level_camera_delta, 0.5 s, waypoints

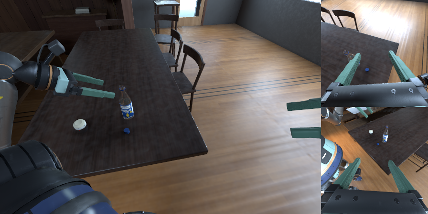R 277 221 193, -73 57 38, 51 9 86, 80. L -184 288 381, 64 60 49, 62 -1 -79, 80. Camera 675, 0 70 71, 100 0 0

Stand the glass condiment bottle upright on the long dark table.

L494525524499486501500
